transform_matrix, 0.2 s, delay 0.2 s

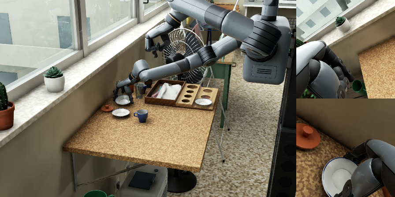R 748 -72 27, 1 -3 -100, 99 -15 1, 83, tips 17 -4 124, 28 99 126, 6 92 124, -13 40 59. L 459 314 409, 1 0 -100, -96 -27 0, 0, tips 23 -44 81, 23 -47 124, 6 -44 75, -13 -40 67. Base. Camera 91 1618 794, 27 -88 -39, -96 -29 0
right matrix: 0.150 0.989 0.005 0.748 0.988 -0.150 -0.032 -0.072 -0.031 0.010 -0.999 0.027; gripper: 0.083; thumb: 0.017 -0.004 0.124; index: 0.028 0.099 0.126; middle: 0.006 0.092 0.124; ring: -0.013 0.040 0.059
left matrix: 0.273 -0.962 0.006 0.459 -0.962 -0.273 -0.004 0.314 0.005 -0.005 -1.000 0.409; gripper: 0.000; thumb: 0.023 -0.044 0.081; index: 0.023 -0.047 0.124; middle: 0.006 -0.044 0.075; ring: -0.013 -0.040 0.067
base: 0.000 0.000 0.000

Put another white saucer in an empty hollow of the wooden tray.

right matrix: 0.150 0.989 0.005 0.745 0.988 -0.150 -0.033 -0.072 -0.032 0.009 -0.999 0.044; gripper: 0.068; thumb: 0.018 0.003 0.125; index: 0.028 0.095 0.125; middle: 0.006 0.090 0.124; ring: -0.013 0.042 0.057
left matrix: 0.273 -0.962 0.006 0.459 -0.962 -0.273 -0.004 0.313 0.005 -0.005 -1.000 0.410; index: 0.024 -0.047 0.124; middle: 0.006 -0.044 0.076; ring: -0.013 -0.040 0.068
